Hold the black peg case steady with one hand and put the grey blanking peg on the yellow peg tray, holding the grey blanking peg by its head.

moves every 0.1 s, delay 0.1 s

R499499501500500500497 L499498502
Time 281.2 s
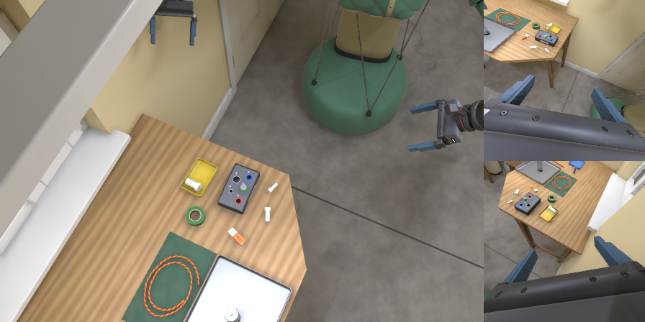C566 R427805483489566426408464482110e539703511 L596806406424563514521504598110e720850451

R502501497500499500500 L493500502500498500500
R506504489501497499493 L484504503500495500500
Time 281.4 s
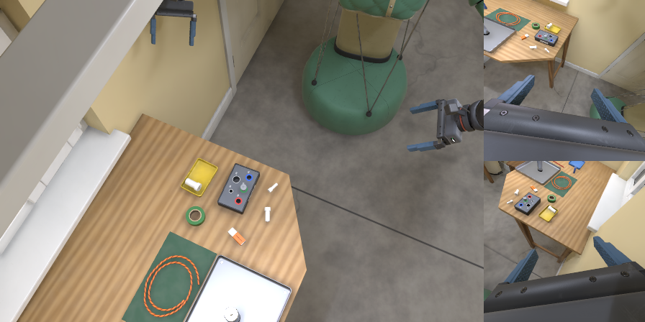C566 R427805483489566426408464482107e540703510 L595806406424563513520504598110e719850450

R511508479502495499500 L472509504500491500500
R514510470503493498493 L462512505500488500500
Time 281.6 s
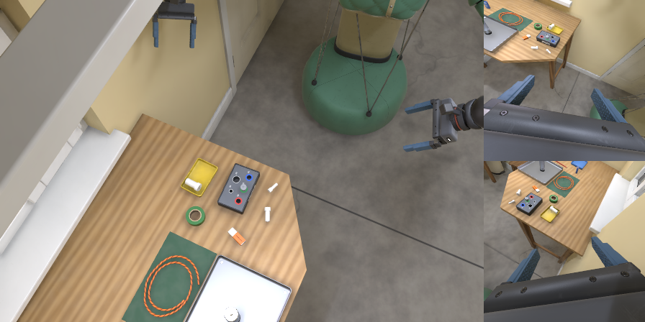C566 R429806480491567426409465479100e540704510 L592807406423563510516504599110e719851450

R517512464504491498500 L455514505500486500500
R520514460504490498493e506517482 L450516507500485500500
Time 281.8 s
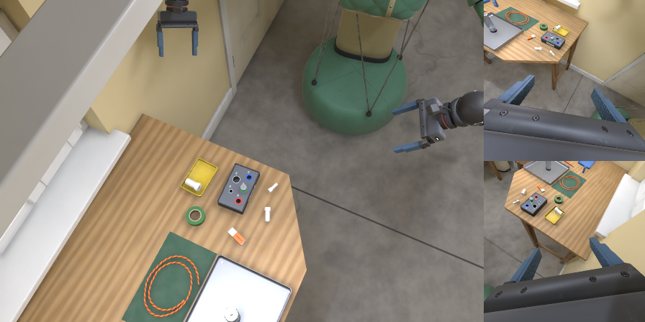C566 R433810471498570428410467471093e543708505 L581811407423563501504503600110e713853449

R521515459504490497500e506518482 L449516507500484500500
R521514459504490497493e505519482 L449516508500483500500
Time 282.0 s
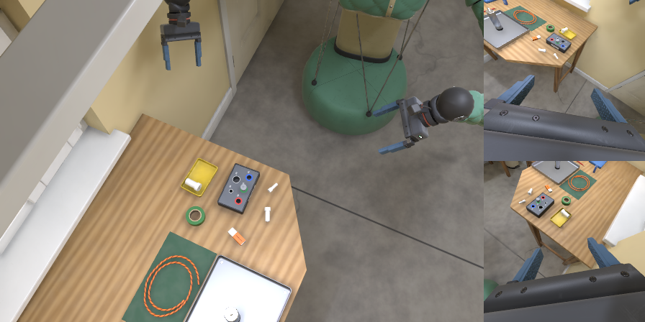C566 R436812464502571430411469466086e544709504 L573814408423563495496503600110e710853448

R521515458504490498500e504521481 L448516507500483500500
R521514458504490498492 L449516507500483501500e457513494
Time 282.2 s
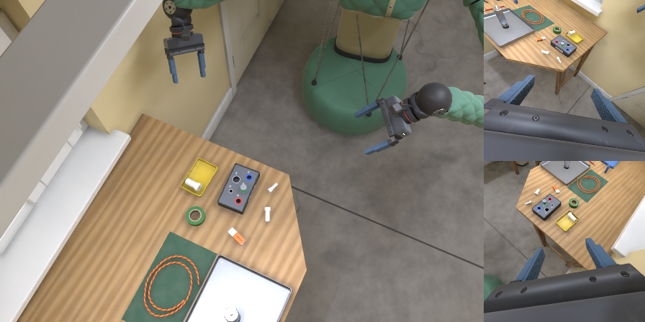C566 R441816455509573433414472458079e545712501 L562818409424564485483503599110e704855446

R521514459504490497500 L450516506500484501500e454513495
R521514459504490497493 L449517507500484500500e451513496
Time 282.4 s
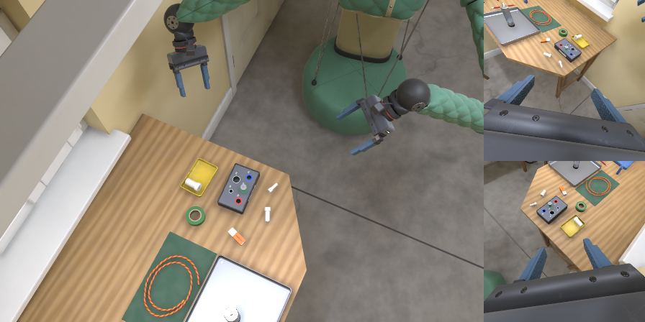C566 R445819446515575436416475451071e547715498 L552822410426563477472502596110e695857445

R521514459504490498500 L449516507500483500500
R521514459504490498493 L450517507500483500500
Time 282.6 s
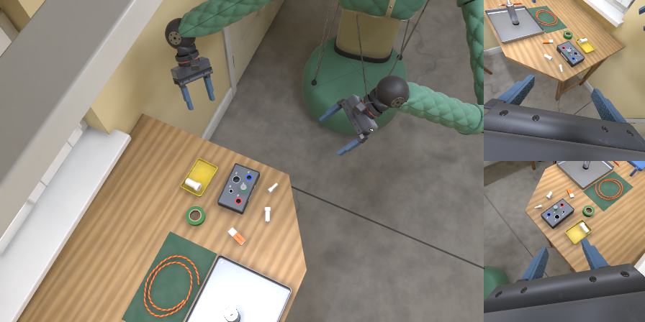C566 R450822437521577440420479444064e548719495 L541826411429563469461502592110e686859444

R521513459504490498500 L451517507500483500500
R522513459504490497492e493525482 L451516507500483500500
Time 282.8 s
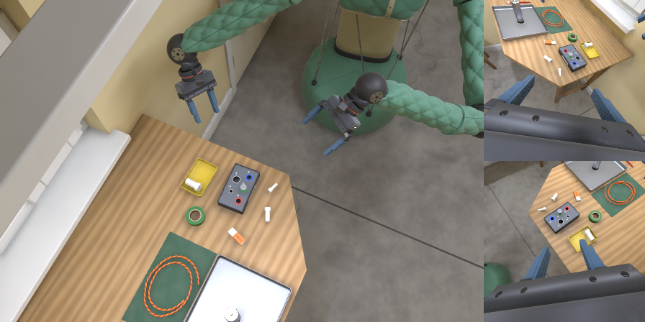C566 R455826426528579445425482436057e549725490 L528831412435563459448501585110e670861443

R522514459504490497500e491526483 L450516508500483500500
R521514459504490498495e490528482 L451517507500483500500
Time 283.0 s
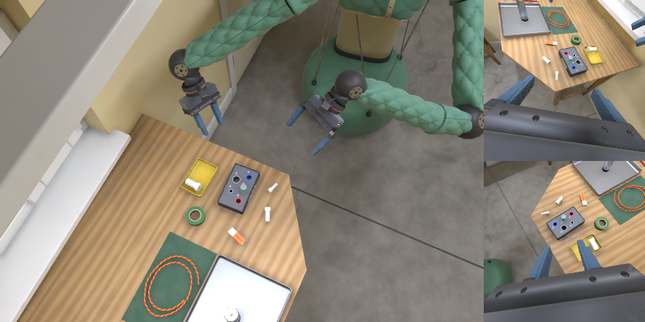C566 R460829416534580450430486430049e548729488 L517834414440563451437501578110e658863444

R521515460504491498500e490531481 L453518507500484500500e446502507
R522516460503490498500e488533481 L452519506500484500500e454484500
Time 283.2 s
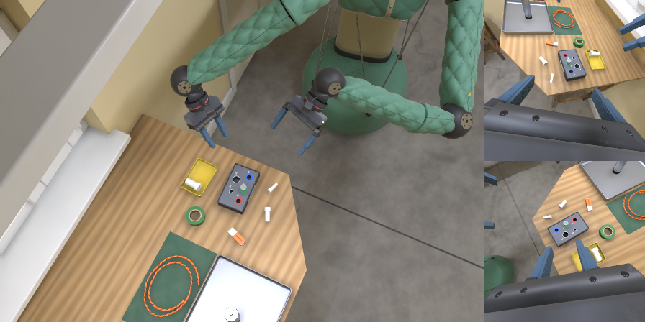C566 R463832410537581454433489426044e548732486 L510837414445564446431501572110e652863445

R522520463503490497500e485535481 L455523503501484500500e462466492
R522524465504490497500e483538481 L457526499500483500500e464457490
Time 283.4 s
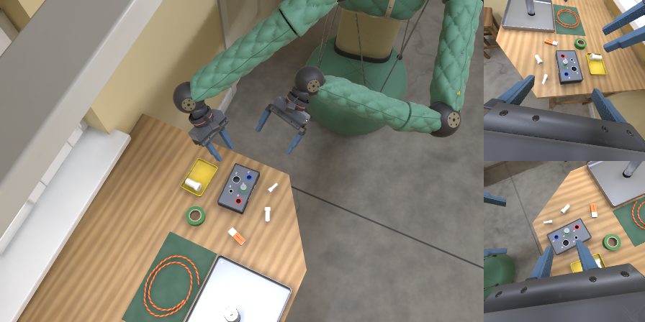C566 R469837399543581461440493420044e546740481 L497843415453564439421501561110e638856444

R519526471504491498500e483538482 L465529495500484500500e467461493
R516527478503492498500e484537484 L473529492500486500500e471467496
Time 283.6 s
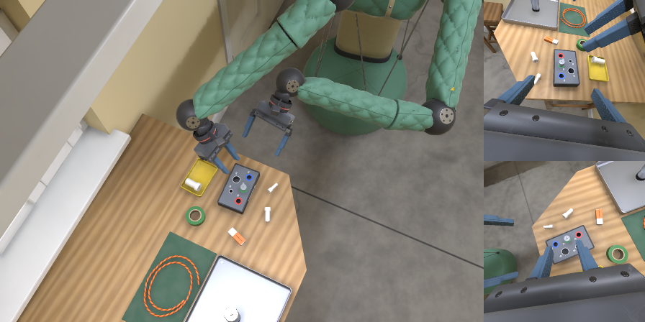C566 R472842394546582466445496417044e544743480 L490848415459564435416501554110e634851443

R512523487502494499500e485532487 L483525490501489500500e479473498
R509519494501496499500 L491520491501492500500e486478498
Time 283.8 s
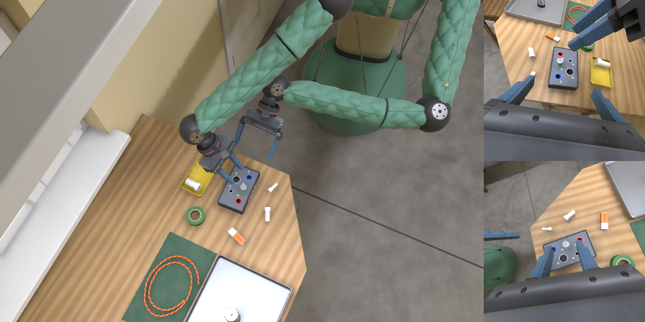C566 R475848390549582470449499414044e542748477 L485855413466564431411501545110e628844442

R506510498501498499500 L497511494e492487499
R503503500500499500500 L500504498500498500500e497495500
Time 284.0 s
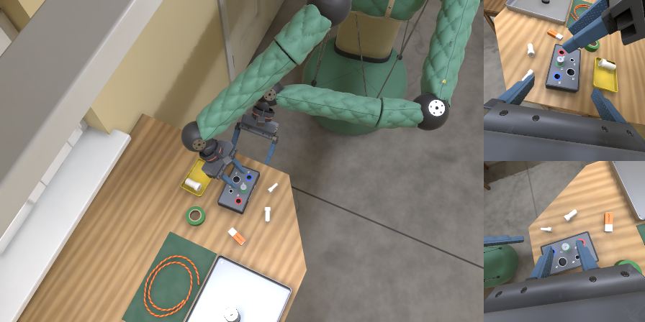C566 R476852389550582472451500413044e541752476 L483859411469564430409501540110e625838441

Le497503502
hold
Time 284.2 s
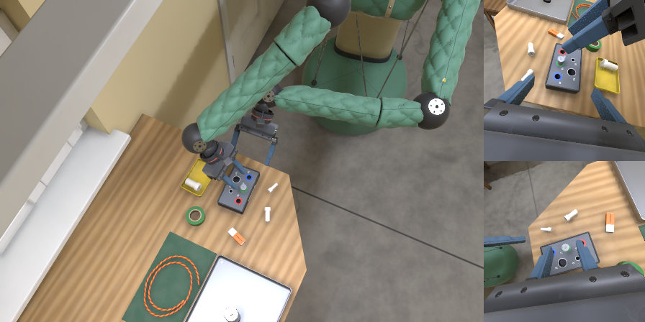C566 R476853389550582472452500412044e541753475 L483860410470564429408501540110e625836441

hold
hold
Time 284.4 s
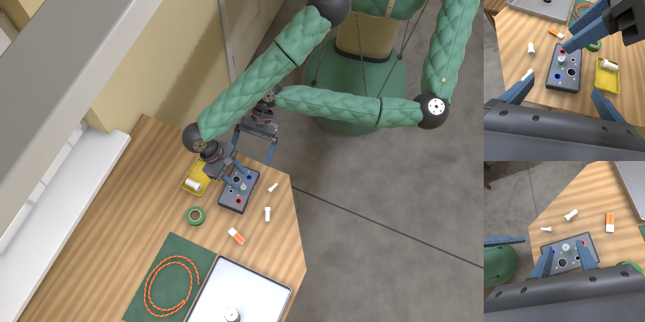C566 R476853389550582472452500412044e541753475 L483860410470564429408501540110e624837441

hold
R502497501 L502496501
hold
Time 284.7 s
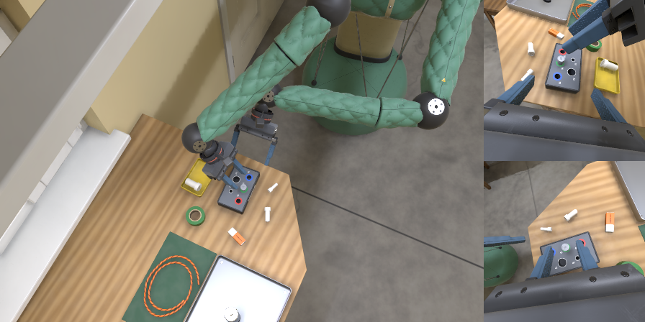C566 R476853389550582472452500412044e541753475 L483860410470564430408501540110e624837441

R502497501
hold
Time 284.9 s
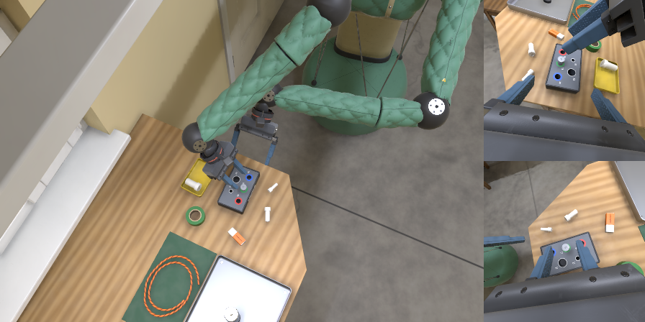C566 R476852389550582472452500412044e541753475 L483859410470564430408501540110e625836441

hold
R503505501 L500505499e499495499
R504512502 L499513497500500501500e499488497
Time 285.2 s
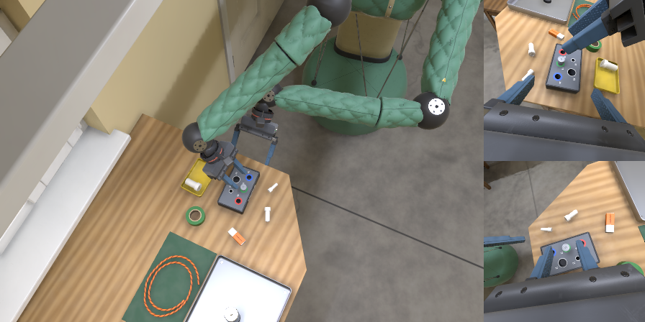C566 R476852389550582472452500412044e541753475 L483859410470564430408501540110e625836441

R505519501 L497519494e497487498
R506522500 L497522493e495488499
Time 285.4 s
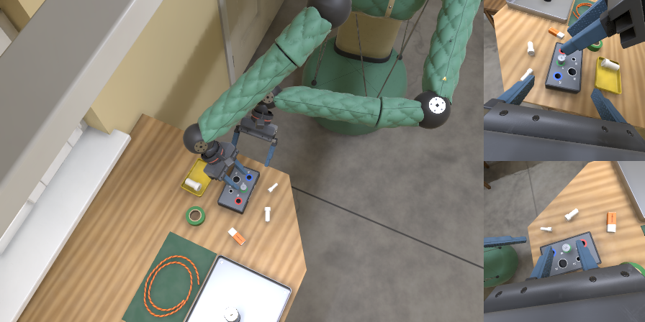C566 R477855389550582472452500412044e541754475 L483862410470564429408500540110e625833440

R506522500 L496522491e494499502
R506521500 L497520490e493509504
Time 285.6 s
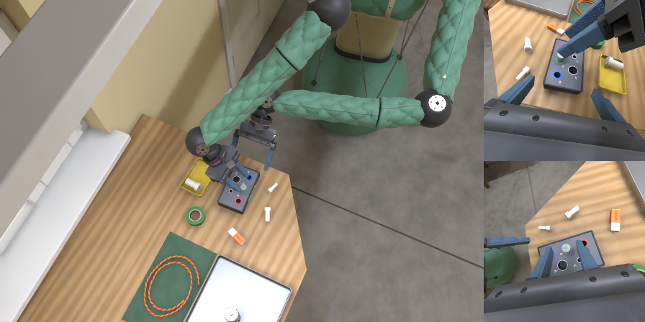C566 R478861389550582472452500412044e541758474 L482868407470564429408500539110e624830439

R505516499 L497516492e493512505
R504512499 L498511494e494509504
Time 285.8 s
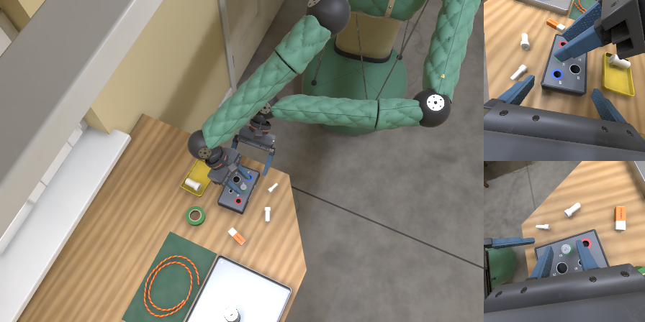C566 R479865389550582472452500412044e541759473 L481872406470564429408500539110e623831440

R502504500 L499505498
hold
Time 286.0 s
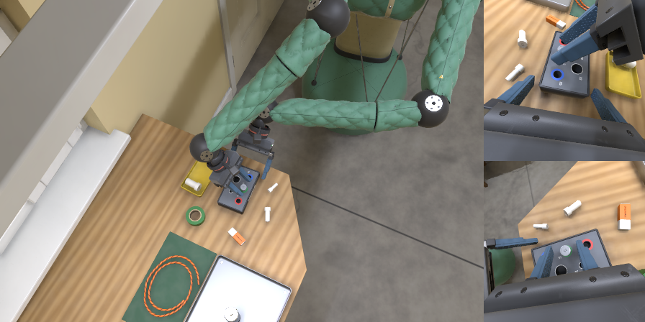C566 R480868388550582472452500412044e541761472 L480875404470564429408500539110e623832440

R501498501 L501498501
L501498501500500500466
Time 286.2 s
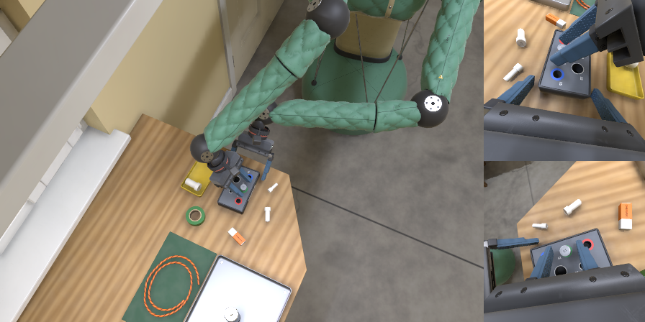C566 R480868388550582472452500412044e541761472 L480875404470564430408500540110e623832440

hold
L501498501
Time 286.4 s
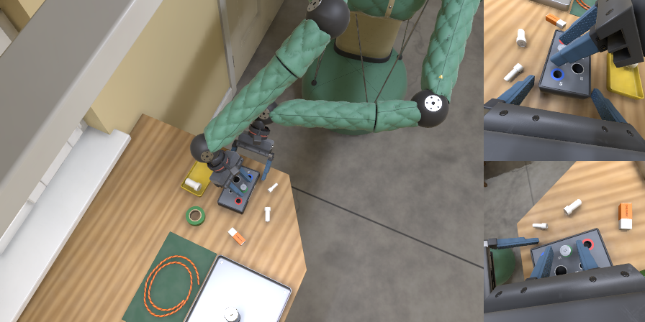C566 R480869388550582472452500412044e541761472 L480875404470564430408500539109e623832440

hold
hold
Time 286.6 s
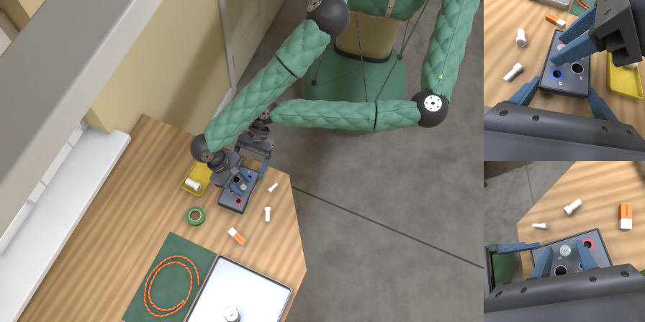C566 R480869388550582472452500412044e541761472 L480875404470564430408500540090e623832440

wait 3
R502498501500500500460
R502498501500500500460
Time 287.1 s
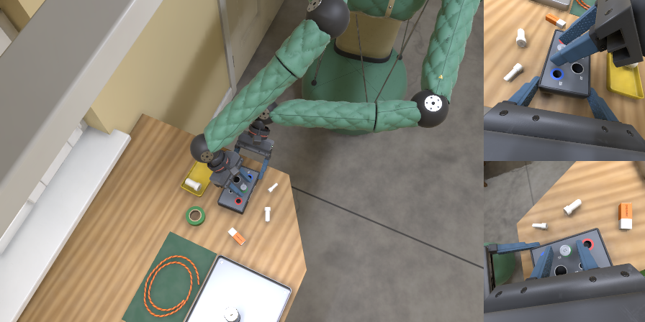C566 R480869388550582472452500412044e541761472 L480875404470564430408500540090e623832440

R501498501500500500460
R501498501500500500477
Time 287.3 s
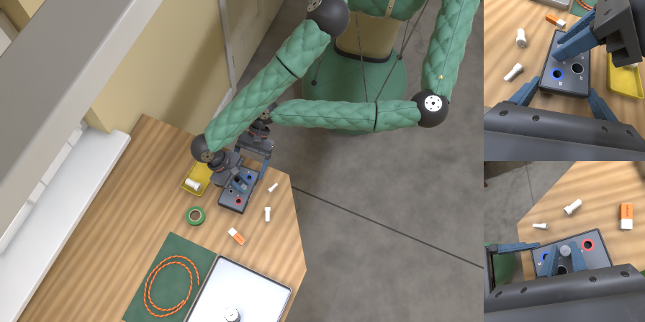C566 R480869388550582472452500412019e541761472 L480875404470564430408500539090e623832440

R501498501
hold
R501496501
R501493501
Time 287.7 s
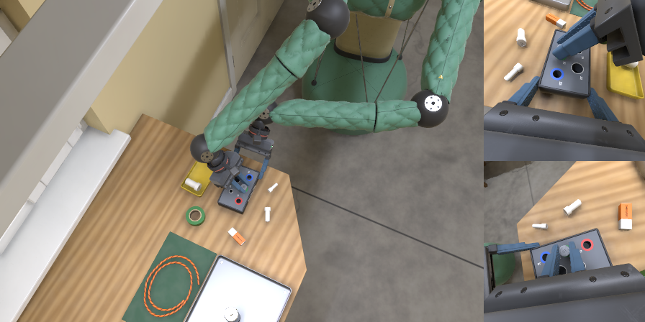C566 R480868388550582472452500412018e541761472 L480875404470564430408500539090e623832440

R501489501
R501485501
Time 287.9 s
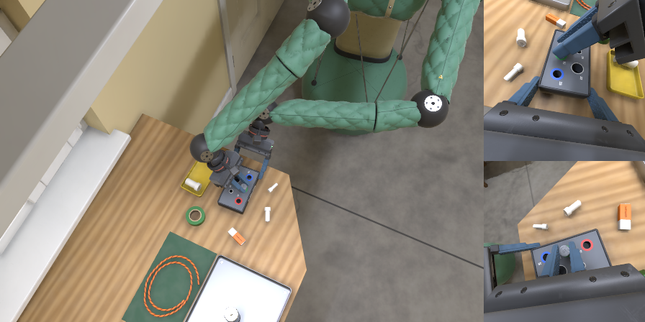C566 R480867388550582472452500412018e541760473 L480875404470564430408500539090e623832440

R501482501
R502479501
